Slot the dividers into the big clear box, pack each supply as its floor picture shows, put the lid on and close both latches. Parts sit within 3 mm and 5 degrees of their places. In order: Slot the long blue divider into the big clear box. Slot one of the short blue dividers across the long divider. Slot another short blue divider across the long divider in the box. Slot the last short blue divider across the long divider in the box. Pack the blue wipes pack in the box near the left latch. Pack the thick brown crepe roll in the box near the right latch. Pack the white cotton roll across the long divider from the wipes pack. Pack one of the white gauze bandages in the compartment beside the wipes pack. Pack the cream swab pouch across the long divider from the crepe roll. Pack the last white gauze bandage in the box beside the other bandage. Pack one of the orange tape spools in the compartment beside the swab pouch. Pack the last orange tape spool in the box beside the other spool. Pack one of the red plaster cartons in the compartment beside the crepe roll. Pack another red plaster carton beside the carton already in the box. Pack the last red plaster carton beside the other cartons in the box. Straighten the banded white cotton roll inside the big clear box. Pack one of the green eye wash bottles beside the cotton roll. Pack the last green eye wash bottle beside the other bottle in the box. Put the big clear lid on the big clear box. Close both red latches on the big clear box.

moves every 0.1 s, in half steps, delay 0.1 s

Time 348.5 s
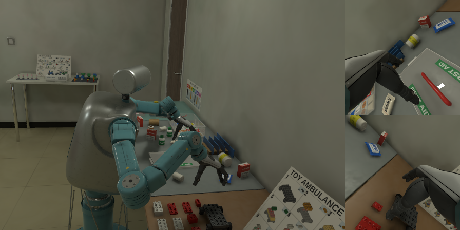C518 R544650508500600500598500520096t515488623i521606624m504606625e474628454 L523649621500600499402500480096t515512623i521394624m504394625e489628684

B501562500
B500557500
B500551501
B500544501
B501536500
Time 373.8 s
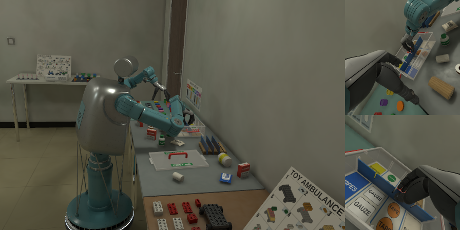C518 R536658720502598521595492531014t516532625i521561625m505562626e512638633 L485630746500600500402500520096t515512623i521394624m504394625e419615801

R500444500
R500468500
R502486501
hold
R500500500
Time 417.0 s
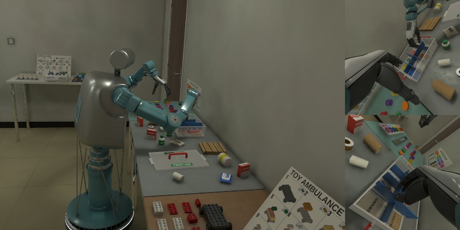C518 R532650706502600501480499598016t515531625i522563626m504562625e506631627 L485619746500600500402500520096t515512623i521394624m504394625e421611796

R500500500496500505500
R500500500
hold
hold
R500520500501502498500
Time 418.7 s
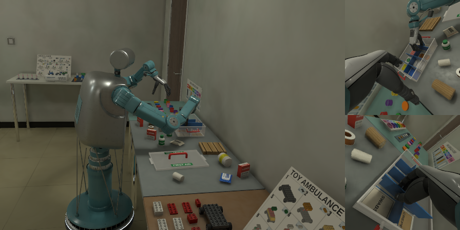C518 R532661706501600499480501598009t515535625i522559626m504559626e504635626 L485619746500600500402500520096t515512623i521394624m504394625e421611796

Rt500506500i499493500m500494500
Rt500501500i500493500m500495500
Rm500494499
R499492502t501506498i500496498m500500499
R499478502t501511497i499495498m500500499
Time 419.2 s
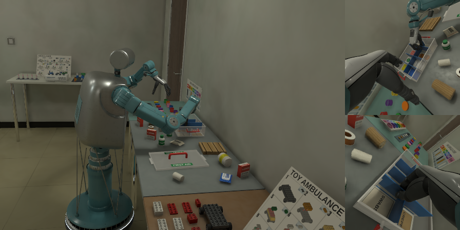C518 R532660706500600499481501598000t515537625i521552626m504553625e504635626 L485619746500600500402500520096t515512623i521394624m504394625e421611796

R500466500t501514496i499495497m500500499
R500458500t501512496i499494497m500498499
R500456500t501510497i499492497
R500456500
R500458500m500497498
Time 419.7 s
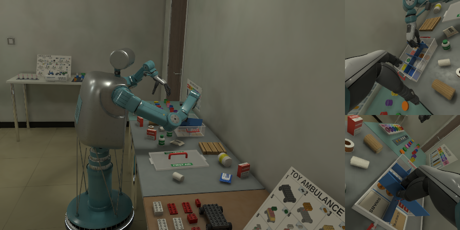C518 R532650706501600500480501598000t515540625i521553626m504554625e506631627 L485619746500600500402500520096t515512623i521394624m504394625e421611796

R500458500
R500468500
R500484500
hold
hold
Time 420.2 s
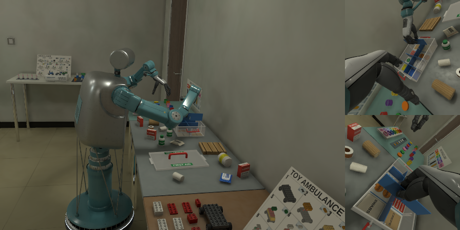C518 R532644706500600499480501598000t515540625i521553626m504554625e508627628 L485619746500600500402500520096t515512623i521394624m504394625e421611796

R500514500508500496500
R498528499515502494500
R499536497510502495500
R500536500
R502532501
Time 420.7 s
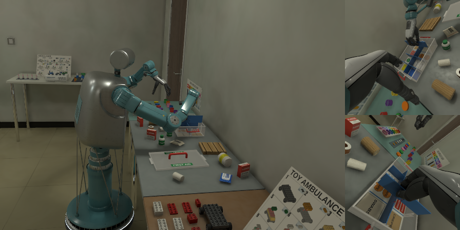C518 R532650706504600506481495598000t515540625i521553626m504554625e505633625 L485619746500600500402500520096t515512623i521394624m504394625e421611796

R500528500
R501524498
R500518500
R500510500
hold
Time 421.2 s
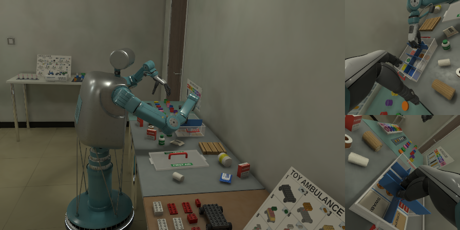C518 R532656706504600506481495598000t515540625i521553626m504554625e504636624 L485619746500600500402500520096t515512623i521394624m504394625e421611796

R500500500
hold
R500502500
R500514500
R500526500501502498500
R500532500
R500534500
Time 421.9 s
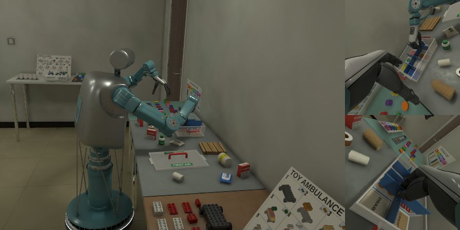C518 R532660706504600506482495598000t515540625i521553626m504554625e503638623 L485619746500600500402500520096t515512623i521394624m504394625e421611796

R500532500
R500530500
R500534500
R500530500
R500522500
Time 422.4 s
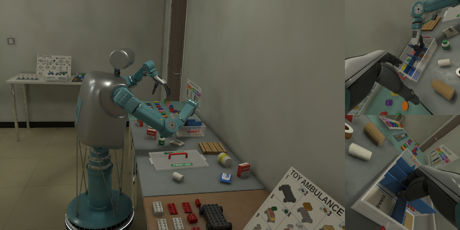C518 R532665706505600507482494598000t514539625i520552626m504554624e501640622 L485619746500600500402500520096t515512623i521394624m504394625e421611796

hold
hold
R502502501500500500500
hold
hold
R500502500 L500500500
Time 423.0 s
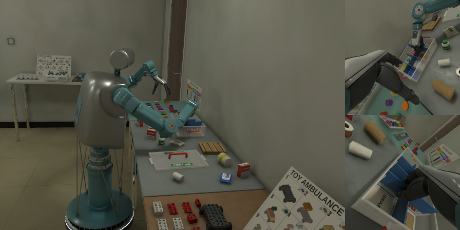C518 R532666706505600507482494598000t515539625i520552626m504554624e501640622 L485619746500600500402500520096t515512623i521394624m504394625e421611796

hold
R500500500
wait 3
Rt501508497i500495498m500498499
Rt500503500i500498500m500499500
Rt500499500i500501500m500501500
Rt500499500i500501500m500501500
Rt500498499i500504500m500502499
Rt500498500i500504500m500503500
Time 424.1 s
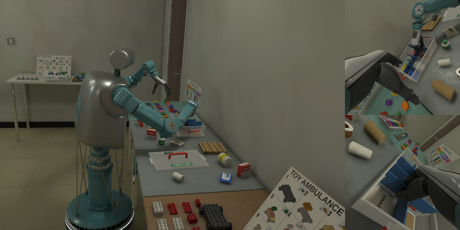C518 R532666706505600507482494598002t514537625i521552626m504555624e501640622 L485619746500600500402500520096t515512623i521394624m504394625e420611796

Rt500495499i500510499m500506500
Rt501495500i500510498m500505501
Ri501511500
Rt501499500i501504500
hold
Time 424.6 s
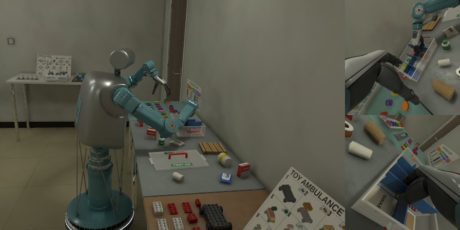C518 R532666706505600507482494598015t515532625i521564626m504561625e501640622 L485619746500600500402500520096t515512623i521394624m504394625e421611796

R500492500i500497499
R498478499497500501500
R498450499
R497428501
R500432500
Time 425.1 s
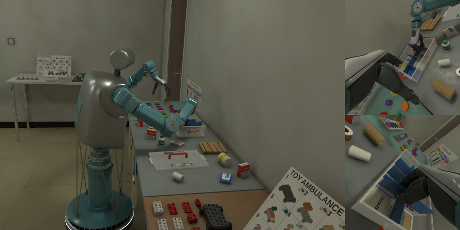C518 R532659706505600506482495598014t515532624i521561625m504561625e504636624 L485619746500600500402500520096t515512623i521394624m504394625e421611796

R500452500
R500474500
hold
hold
hold
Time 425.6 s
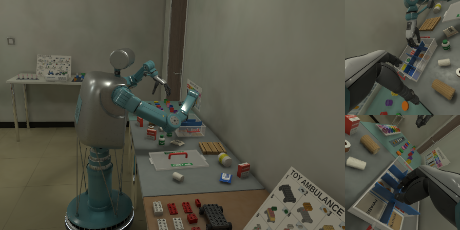C518 R532650706505600506482495598014t515532624i521561625m504561625e505633625 L485619746500600500402500520096t515512623i521394624m504394625e420611796

R504518501494496504500
R506532502489494509500
R505536504
R503532503497498503500
R501526498
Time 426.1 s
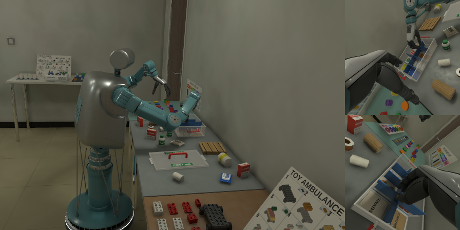C518 R533657706500600500479500598014t515532624i521561625m504561625e505633627 L485619746500600500402500520096t515512623i521394624m504394625e421611796

R501520498
R500512500
hold
hold
R500500500
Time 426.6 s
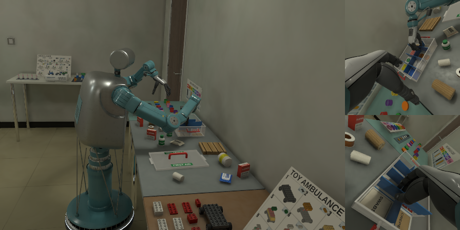C518 R533659706500600500479500598013t515533624i521561625m504561625e504634627 L485619746500600500402500520096t515512623i521394624m504394625e421611796

Rt500503500i500498500m500498500
Rt500505500i500496500m500496500
Ri500496500m500496500
Rt500505500i500496500m500496500
Rt500505500i500495500m500496500
Rm500496500
Rt500499500i500495500m500495500
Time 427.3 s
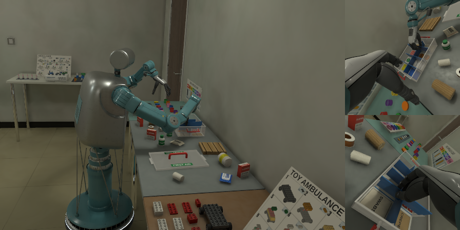C518 R533659706500600500479500598001t515538625i521555625m504555625e504634627 L485619746500600500402500520096t515512623i521394624m504394625e421611796

Rt500506498i500498499m500499499
Rt501515495i499493497m500497498
R502496501499500502500t502524490i499489494m501496497
R502490501499500504500t503524490i499487494m501493497
R504486501497500508500i499486493m501493496
